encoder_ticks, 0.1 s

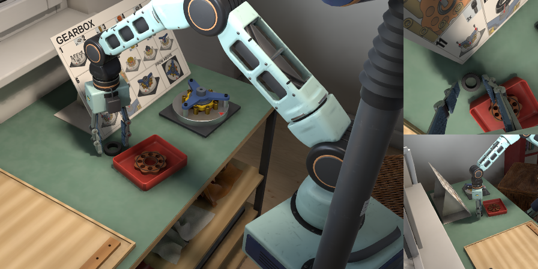R joints -19 48 -2 81 2 51 28, 585 184 32, 0 1 -100, -19 -98 -1, 59. Torso joints 271. Base. Camera -346 660 903, 59 -50 -63, -62 -78 4
1828,2589,2027,2969,2074,2633,2364,59,271,0,0,2048

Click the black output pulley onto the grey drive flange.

1828,2597,2027,2970,2074,2624,2364,59,271,0,0,2048
